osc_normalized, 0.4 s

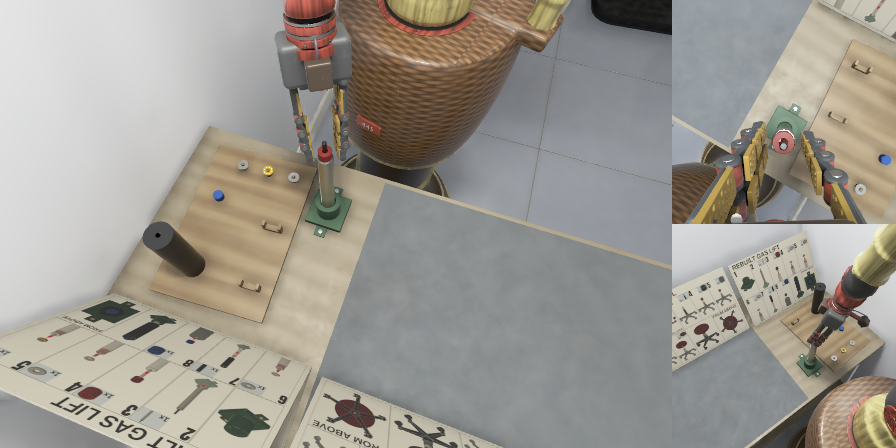R 375 21 239, 17 19 -97, 75 -66 0, 38. Camera 653 258 752, -32 -25 -92, -59 81 -1

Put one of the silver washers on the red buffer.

[-0.038, -0.049, 0.082, 0.009, -0.001, -0.013, 0.43]
